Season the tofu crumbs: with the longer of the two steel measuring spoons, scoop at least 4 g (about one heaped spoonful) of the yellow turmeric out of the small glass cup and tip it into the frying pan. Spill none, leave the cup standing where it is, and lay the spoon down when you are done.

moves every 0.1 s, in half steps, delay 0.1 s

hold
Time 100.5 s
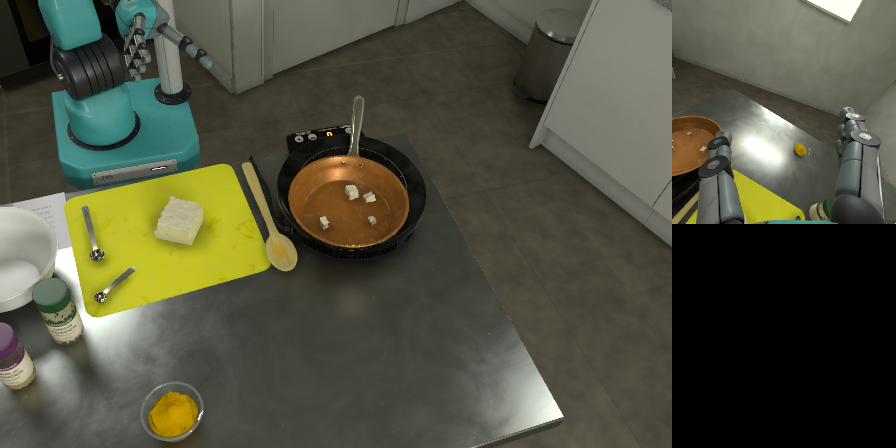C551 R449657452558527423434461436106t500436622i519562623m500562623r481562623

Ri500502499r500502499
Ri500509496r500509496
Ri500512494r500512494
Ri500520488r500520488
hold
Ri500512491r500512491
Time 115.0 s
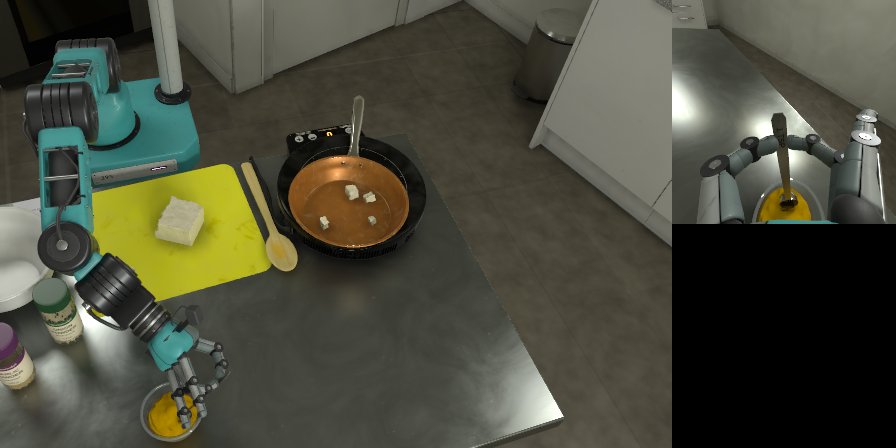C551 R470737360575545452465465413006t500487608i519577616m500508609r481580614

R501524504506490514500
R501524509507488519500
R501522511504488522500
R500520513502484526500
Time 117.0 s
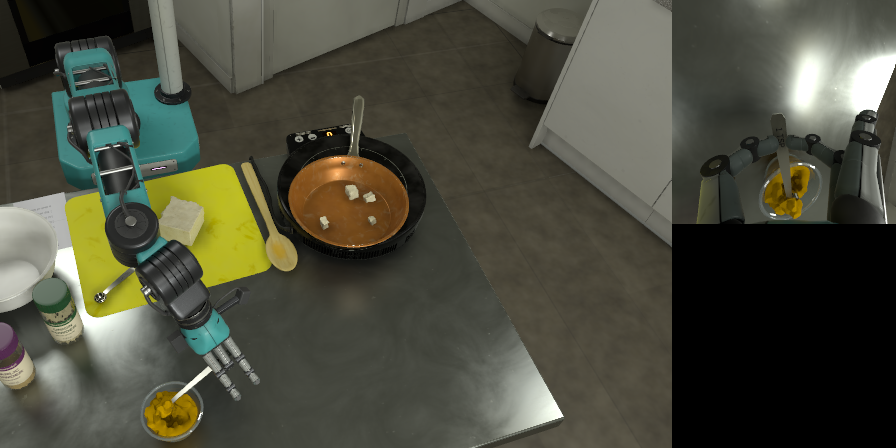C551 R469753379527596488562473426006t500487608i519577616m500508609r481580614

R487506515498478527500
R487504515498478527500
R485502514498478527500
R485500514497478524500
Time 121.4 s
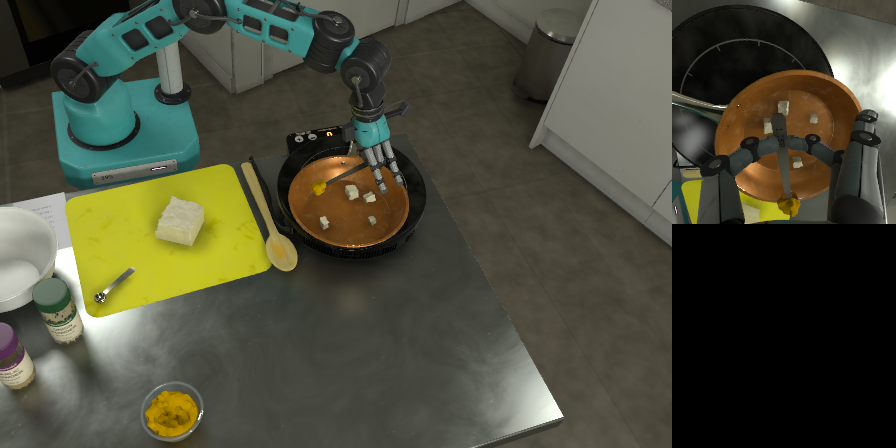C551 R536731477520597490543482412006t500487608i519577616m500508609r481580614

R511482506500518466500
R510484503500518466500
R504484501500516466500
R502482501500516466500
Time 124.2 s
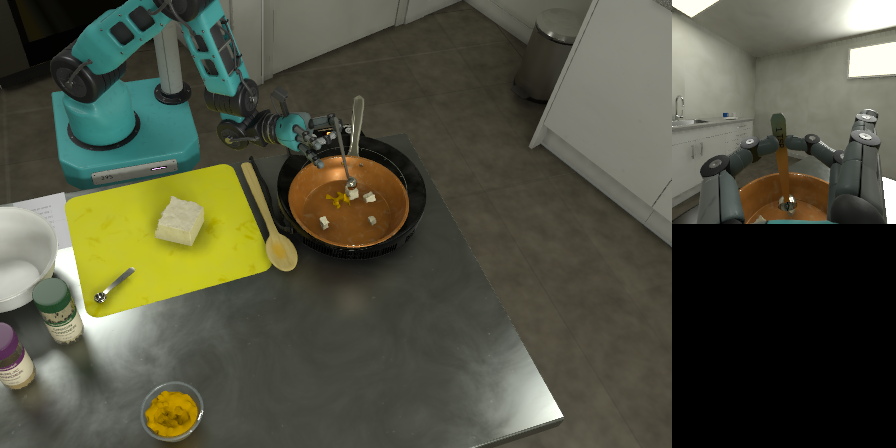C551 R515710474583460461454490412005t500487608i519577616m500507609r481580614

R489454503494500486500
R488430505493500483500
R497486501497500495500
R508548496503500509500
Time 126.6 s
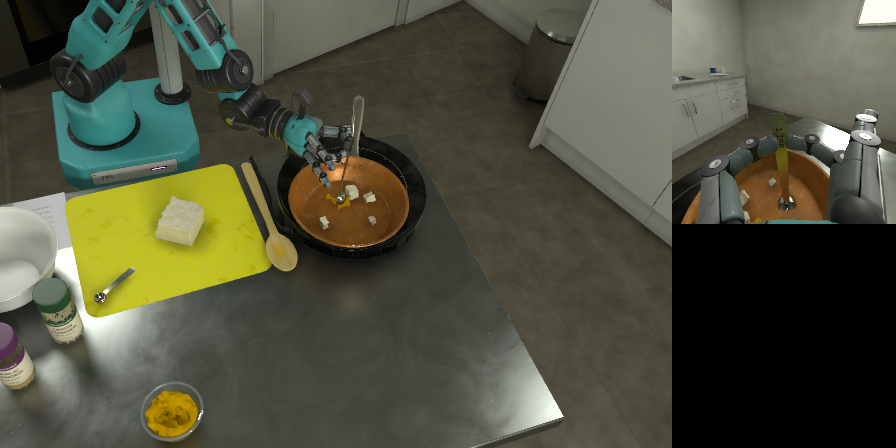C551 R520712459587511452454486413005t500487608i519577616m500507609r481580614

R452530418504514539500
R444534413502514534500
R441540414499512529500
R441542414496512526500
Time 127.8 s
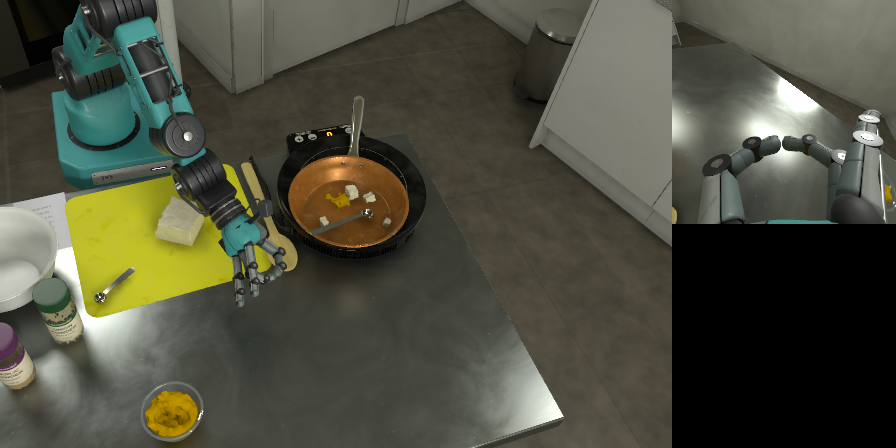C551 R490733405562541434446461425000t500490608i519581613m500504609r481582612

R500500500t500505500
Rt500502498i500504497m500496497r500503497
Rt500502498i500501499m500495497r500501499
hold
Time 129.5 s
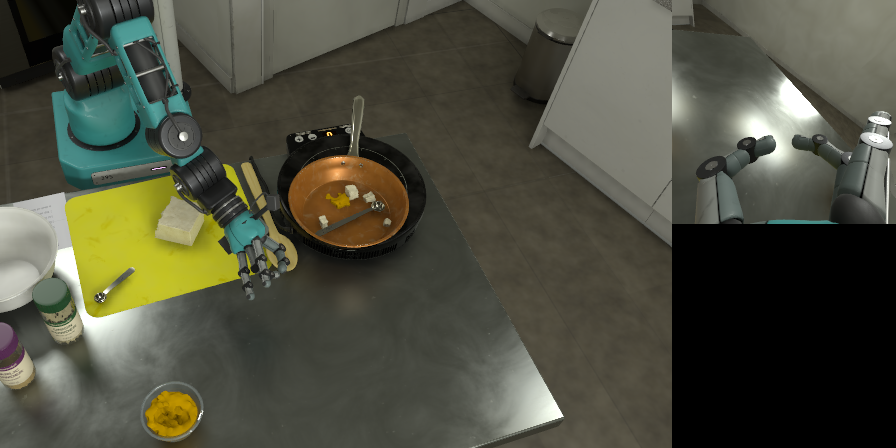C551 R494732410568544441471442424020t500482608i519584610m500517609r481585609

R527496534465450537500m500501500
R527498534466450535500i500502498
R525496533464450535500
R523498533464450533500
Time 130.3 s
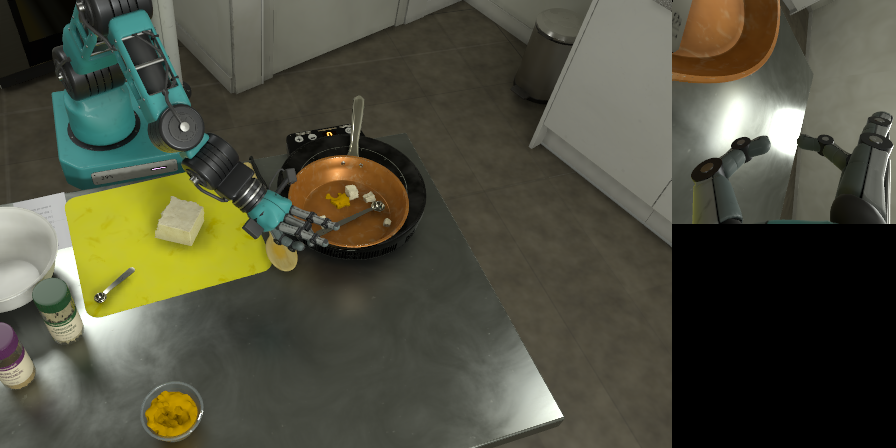C551 R505731425576557470552418475024t500480608i519584610m500519609r481586608

R519500533464446528500
R517500533466446527500
R516502530466444527500
R517502533464444527500i500502498
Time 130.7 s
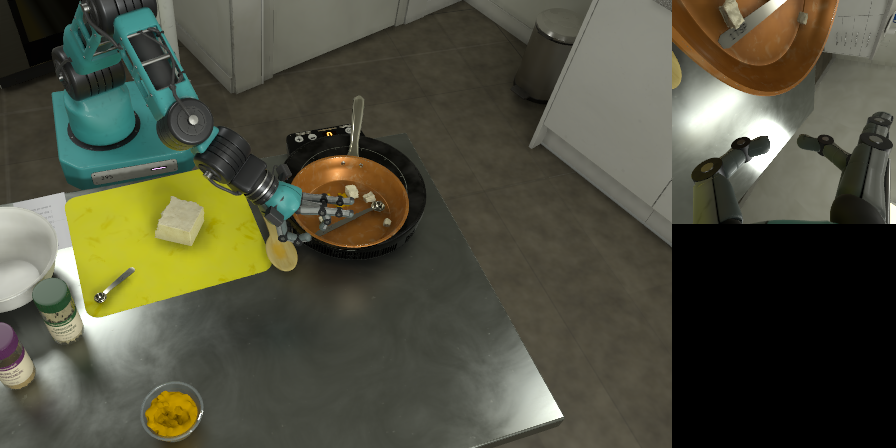C551 R509732432572567484569431521024t500480608i519584610m500519609r481586608

R517502533465444525500
R516502530467444523500
R514502529467442523500i500503497
R514504529468442521500
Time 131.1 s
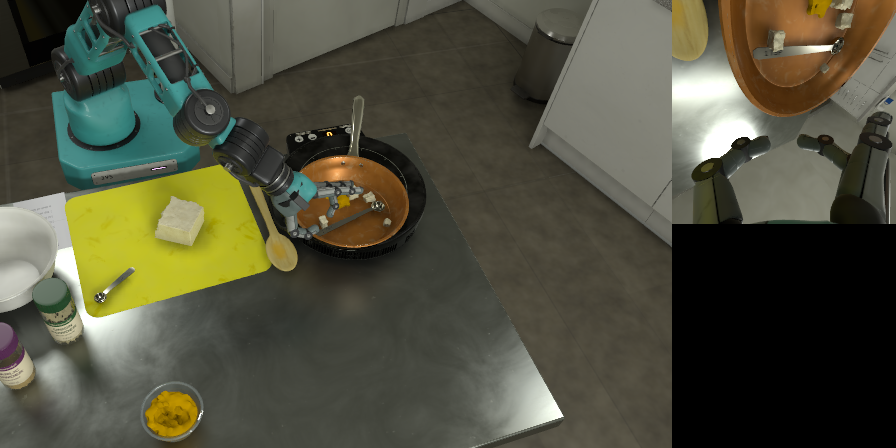C551 R512732439564577494561454565024t500480608i519584610m500519609r481586608

R514504529470442522500
R514504529470442522500
R516504530470440522500
R514506528470440522500
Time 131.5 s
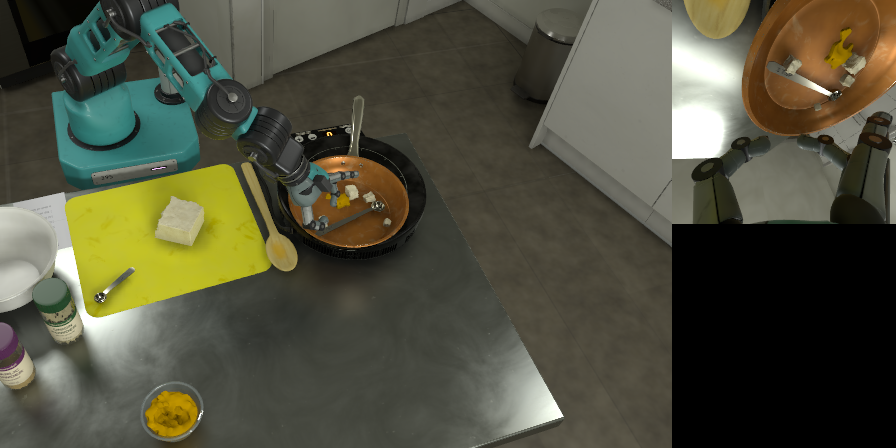C551 R515733446551586501530481593024t500480608i519584610m500519609r481586608

R514508528473440521500
R514506529474438521500
R514506528476440522500
R515508526479442521500
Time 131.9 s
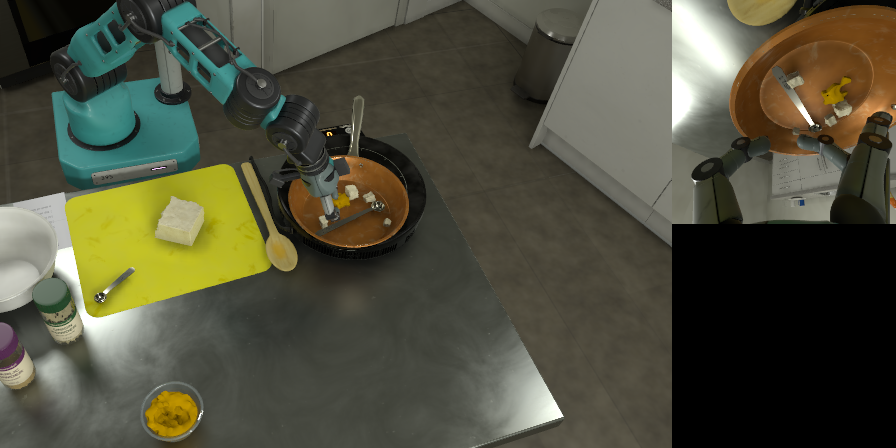C551 R518735452535594503486502599024t500480608i519584610m500519609r481586608

R512514521486452519500
R508522515494464519500
R506532508500478521500
R505538504506488521500
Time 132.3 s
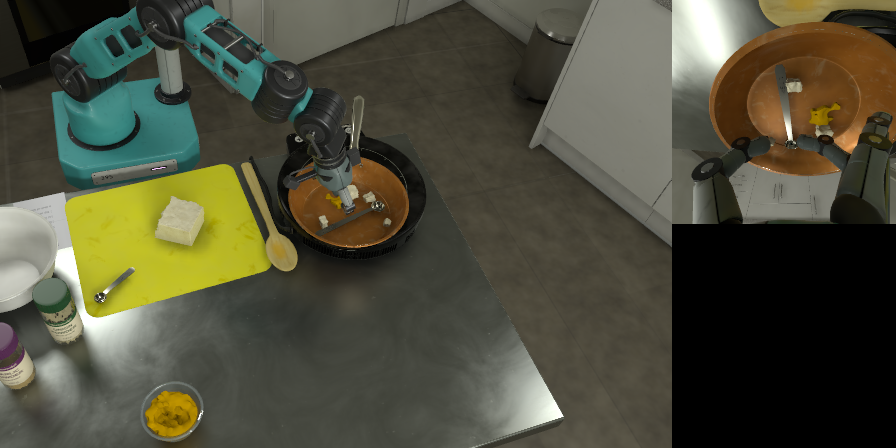C551 R520739456520598504454506589024t500480608i519584610m500519609r481586608

R503536499509496518500
R501532498508500513500
R500522500505500510500
R500514500504500508500
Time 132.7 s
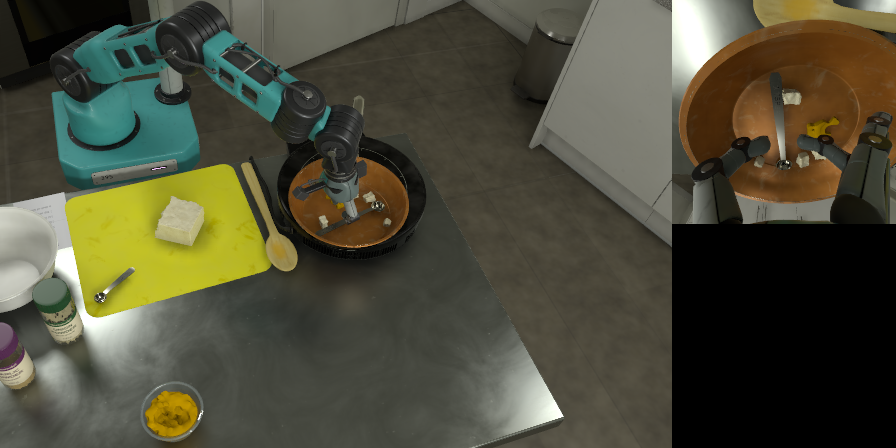C551 R520746456508599510451495587024t500480608i519584610m500519609r481586608

hold
R501502498
hold
hold
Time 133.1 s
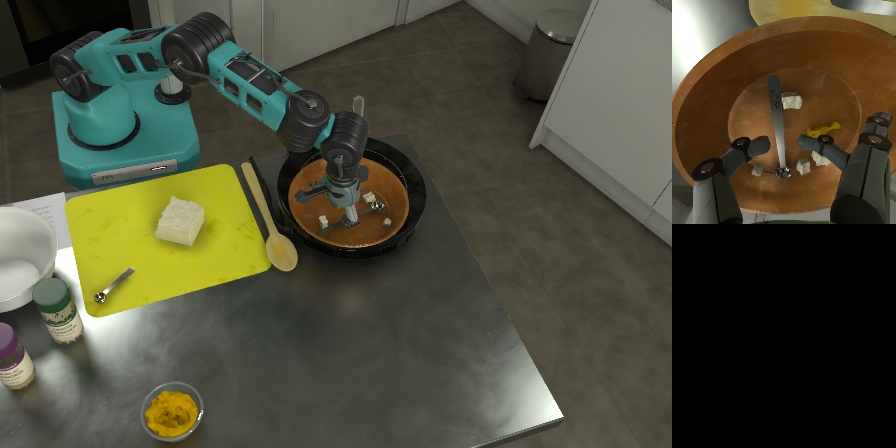C551 R520747456505599511451493587024t500480608i519584610m500519609r481586608

R500502500t500502500i500502498m500498500
R499504497t500502499i500501499m500496498r500498501
R497508495500502500500t500501500i500502498m500499500r500501500
R497510495m500499500
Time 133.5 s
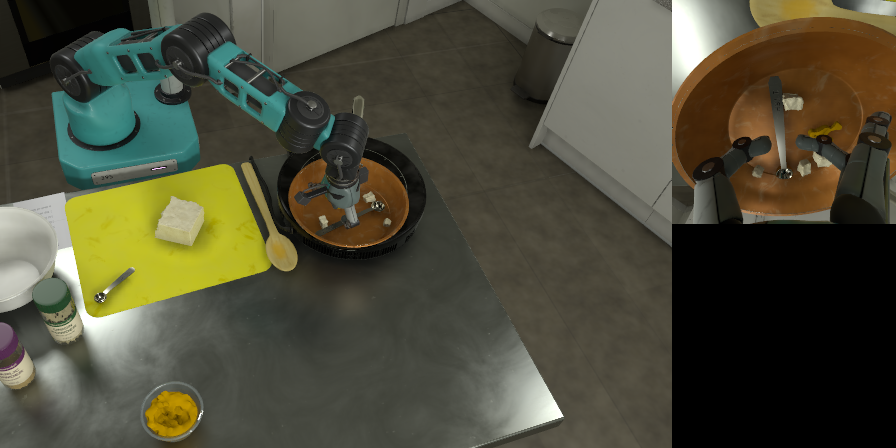C551 R520748456505599511452493587021t500481607i519583611m500516608r481585609

R497510495t500502499i500501499m500498499r500499501
R497510495500502500500t500501500i500503497m500500501r500500501
R497510495i500502498
R497508495m500501501
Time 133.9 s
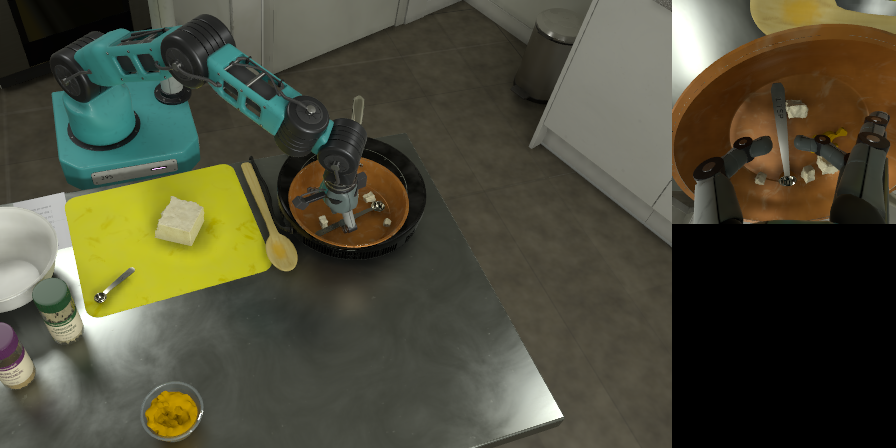C551 R519750455506599511453493588020t500482607i519583611m500516609r481586609

R497508497i500502498
R499510497500502500500
R499510497i500502498
R499512497i500502498
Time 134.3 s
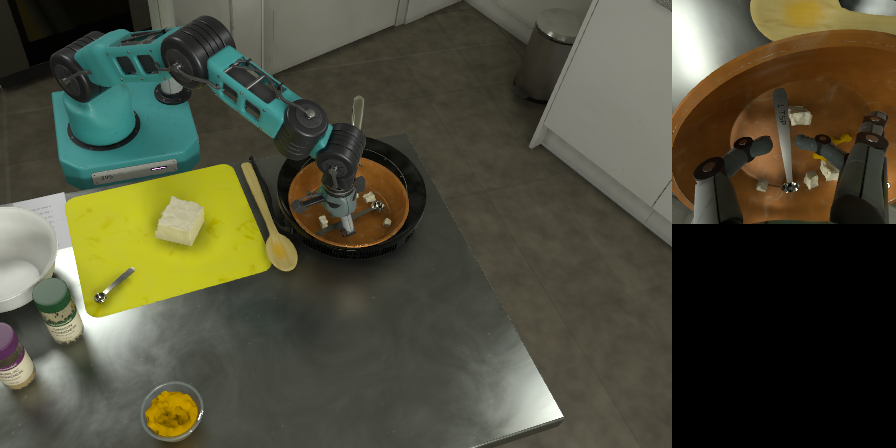C551 R519752454506599511454493588020t500482607i519582612m500516609r481586609

R500512500i500502498
R500512500i500502498
R500510500
R500510500
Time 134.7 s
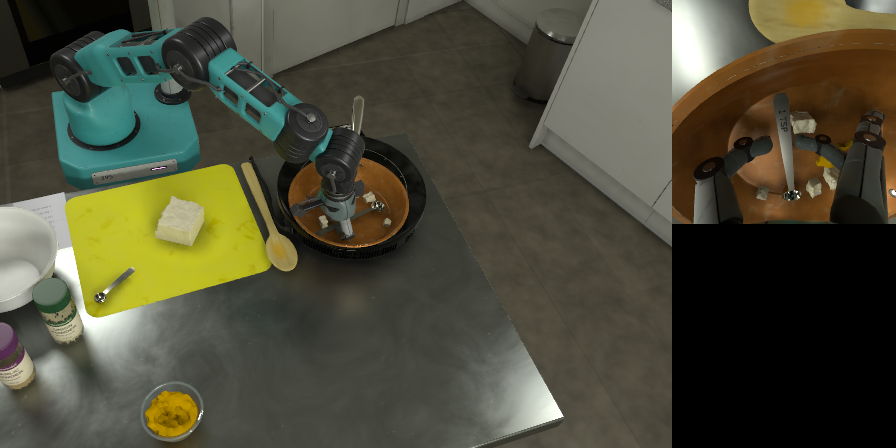C551 R519755454506599511454493588020t500482607i519580614m500517609r481586609

R499510502i500504497
R500510500
R500500500
Ri500503497
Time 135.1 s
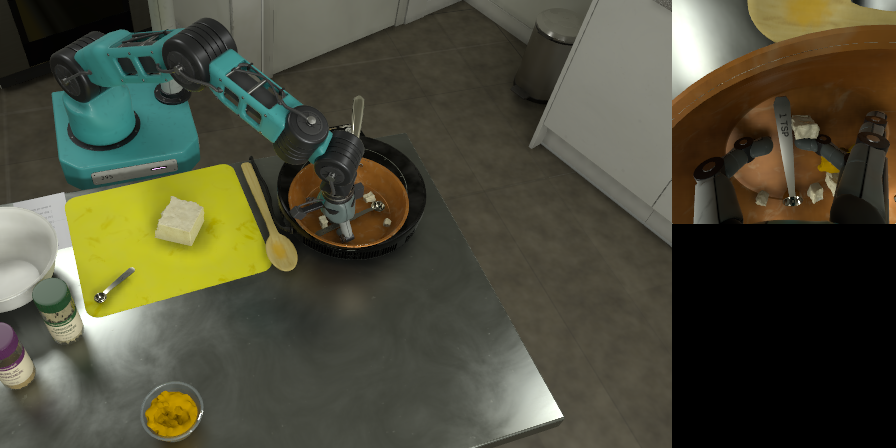C551 R519756454506599511454493588020t500482607i519583612m500517609r481586609

Rt500499502i500503497
Rt500500501i500503497
Ri500502498
hold
hold
Ri500502498
Ri500502498
Rt500499501i500502498
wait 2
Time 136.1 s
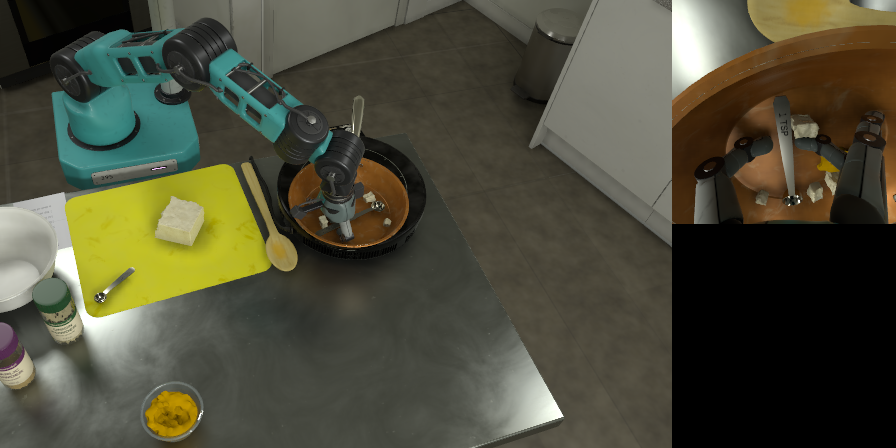C551 R519755454506599511454493588020t500482608i519580614m500517609r481586609

Ri500504497
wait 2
R500498500t500500501i500505496m500499500
R500496500t500504500m500496500
Rt500505500m500495500
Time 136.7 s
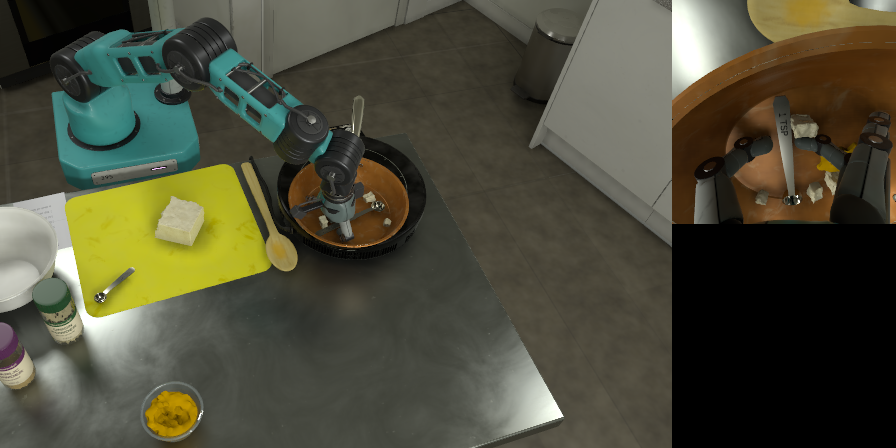C551 R519755454506599511454493588020t500482608i519584610m500516609r481586609

Rm500495500
Rt500504500m500495500
Rt500503500m500495500
Rt500503500m500495500
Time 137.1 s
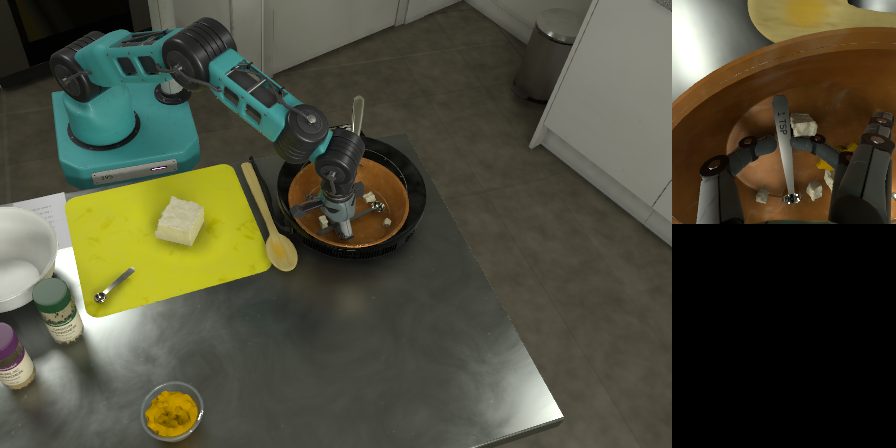C551 R519755454506599511454493588011t500486608i519585610m500511609r481586609

Rt500499499m500499499
Rt500501498i500500499m500496497r500498501
Ri500498501r500495504
Rt500502499i500497502m500496498r500495504
Ri500498502
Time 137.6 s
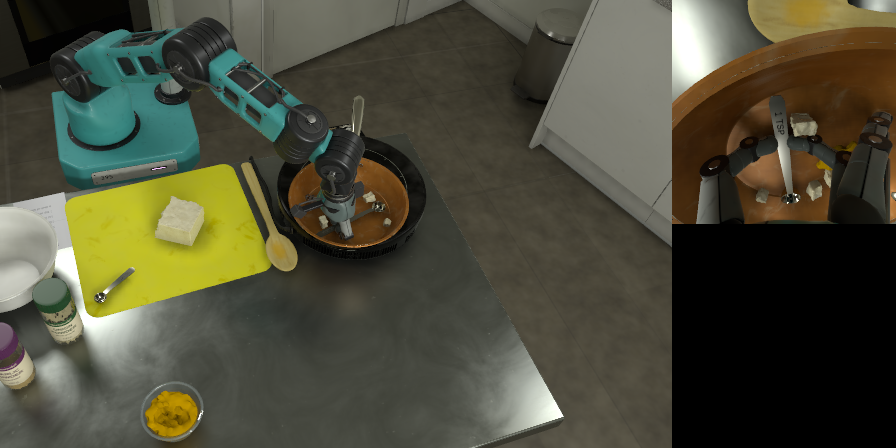C551 R519755454506599511454493588007t500487607i519582612m500509609r481583611

Rr500496503
Ri500501499r500496503
hold
Rr500496503
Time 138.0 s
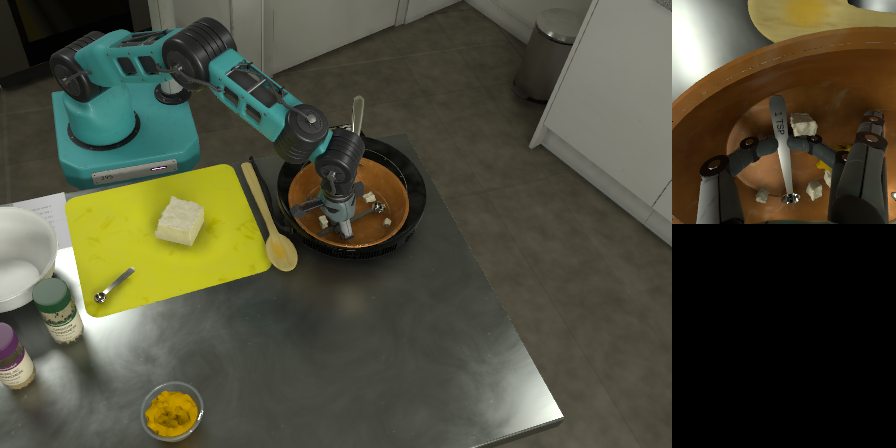C551 R519755454506599511454493588007t500487607i519580614m500509609r481579614

Ri500498501
hold
Ri500496502
hold
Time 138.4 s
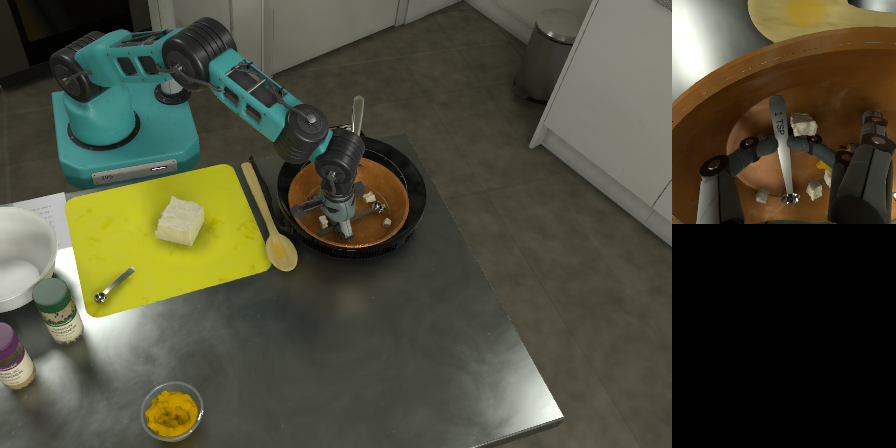C551 R519755454506599511454493588007t500487607i519578615m500509609r481576616

R500498500
R500494500
R500486500
R500480500499500497500
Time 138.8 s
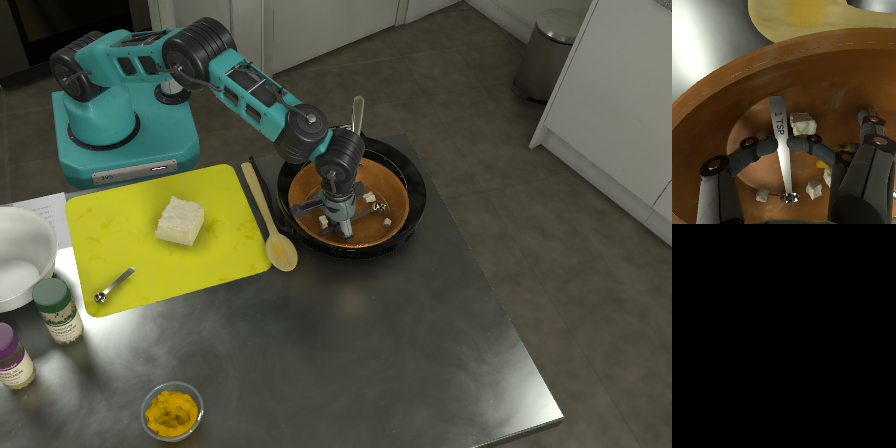C551 R519754454506599511454493588007t500487608i519576616m500509609r481575617

R499470502497500495500
R499462502496500492500
R499454504493500489500
R496450505490500484500
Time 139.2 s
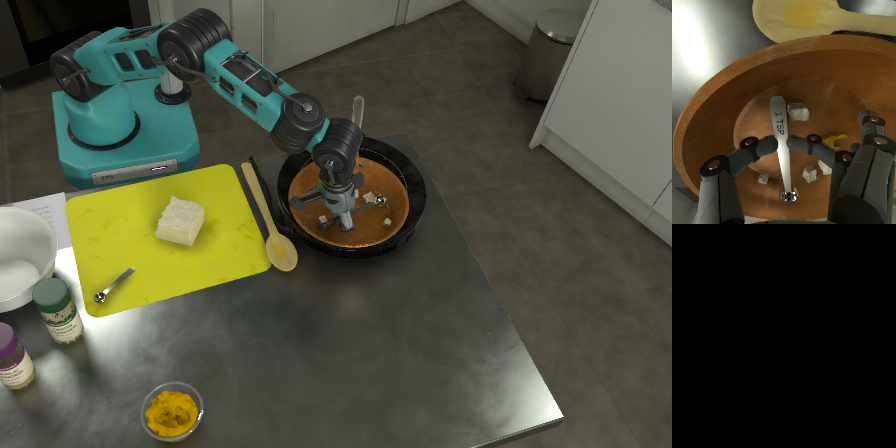C551 R519747454510599509454497589007t500487608i519576616m500509609r481575617

R496450505490500484500
R497454503492500485500
R499468504493500487500
R497478501494500492500
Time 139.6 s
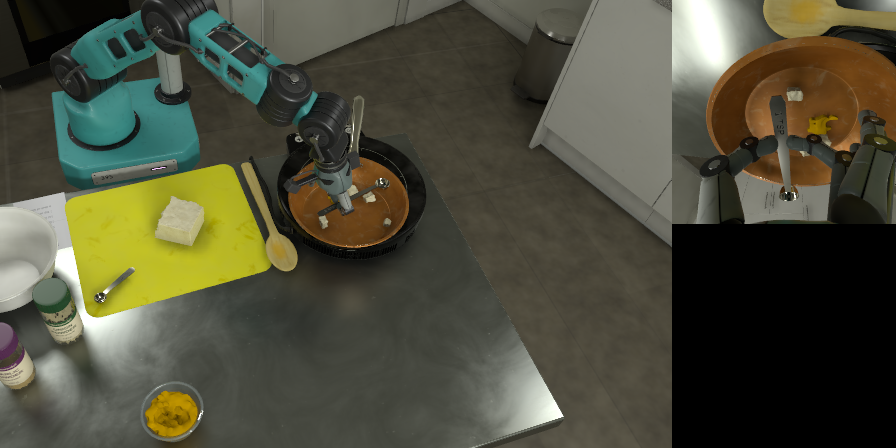C551 R518737455521598502454508588007t500487608i519576616m500509609r481575617

R499490502
hold
hold
R496498499500504500500
